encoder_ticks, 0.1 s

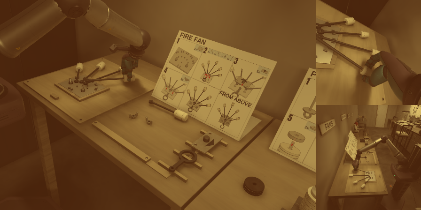R joints 42 56 38 77 7 49 -88, 616 -80 46, 0 -1 -100, 45 89 -1, 27, tips 16 24 124, 23 66 126, 6 66 126, -10 43 57, -21 38 54. Torso joints 666. Base. Camera -189 -896 612, 67 52 -53, 65 -76 7
2527,2691,2480,2919,2124,2604,1050,27,16,24,124,23,66,126,6,66,126,-10,43,57,-21,38,54,666,0,0,2048

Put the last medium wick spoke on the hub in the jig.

2534,2685,2488,2945,2119,2566,1025,11,18,44,119,22,55,123,6,58,123,-10,42,56,-20,38,54,666,0,0,2048
